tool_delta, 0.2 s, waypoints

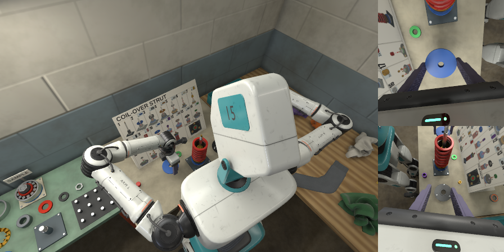R 279 824 641, -53 82 -22, -39 0 92, 56. L -81 965 463, 0 100 1, 58 0 -81, 89. Base. Camera 1856, 2 80 61, 100 -2 0

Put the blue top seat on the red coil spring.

R500500500 L510505451500500500489
